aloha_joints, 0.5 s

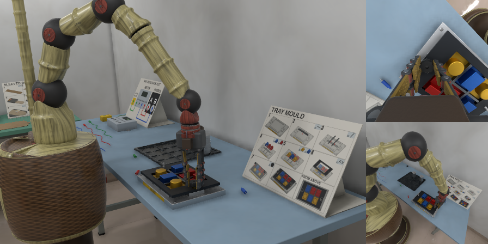R joints 42 20 39 88 -1 33 93, 444 -373 868, -1 -1 -100, -72 69 0, 30. Torso joints 252. Base. Camera -35 -1548 1376, 35 91 -23, 92 -37 -7
[0.726, 0.353, 0.682, 1.528, -0.026, 0.572, 1.627, 0.23, 0.252, 0.000, 0.000, 0.000]

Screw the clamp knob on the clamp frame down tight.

[0.730, 0.356, 0.680, 1.525, -0.024, 0.576, 1.623, 0.16, 0.252, 0.000, 0.000, 0.000]
